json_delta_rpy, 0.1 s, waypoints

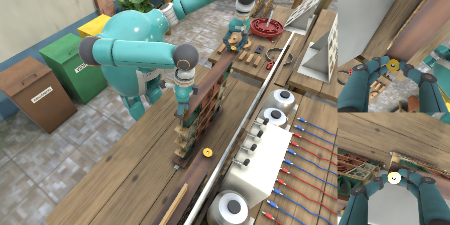R 542 -175 483, 0 -1 -100, -56 83 -1, 20, tips 0 -19 145, 12 18 147, -12 17 146. L 442 274 483, 1 1 -100, -67 -74 -1, 19, tips 0 19 145, 12 -17 147, -12 -18 147. Base. Camera 839 -498 1049, -46 40 -80, 68 73 -3

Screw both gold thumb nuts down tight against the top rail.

{"right": {"position": {"x": -0.6, "y": -0.4, "z": 0.3}, "rotation": {"roll": 0.0, "pitch": 0.1, "yaw": -19.2}, "grip": 0.04, "thumb": {"thumb_x": 0.0, "thumb_y": 18.5, "thumb_z": -7.5}, "index": {"index_x": 0.0, "index_y": -16.4, "index_z": -5.9}, "middle": {"middle_x": 0.0, "middle_y": -12.5, "middle_z": -4.4}}, "left": {"position": {"x": -0.9, "y": 1.2, "z": 0.0}, "rotation": {"roll": -0.3, "pitch": 0.2, "yaw": -20.2}, "grip": 0.03, "thumb": {"thumb_x": 0.0, "thumb_y": -14.0, "thumb_z": -5.5}, "index": {"index_x": 0.0, "index_y": 12.0, "index_z": -4.5}, "middle": {"middle_x": 0.0, "middle_y": 11.1, "middle_z": -4.1}}, "base": {"forward": -0.2, "left": -0.3, "turn_left": 0.0}}
